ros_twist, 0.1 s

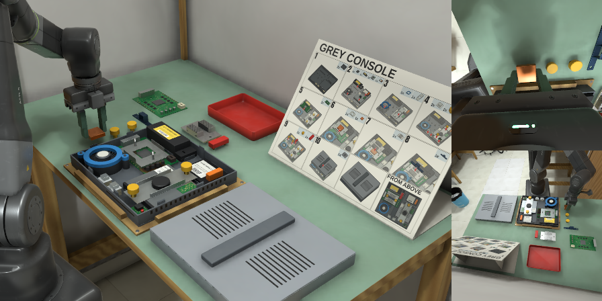R 407 207 38, 0 0 -100, 99 -13 0, 39. Base. Camera -286 -892 734, 63 58 -52, 68 -73 0

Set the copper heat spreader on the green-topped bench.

twist: {linear: {x: 0.003, y: -0.007, z: -0.078}, angular: {x: 0.00, y: 0.00, z: 0.00}}
gripper: {position: 0.029}
cmd_vel: {linear: {x: 0.000, y: 0.000}, angular: {z: 0.00}}
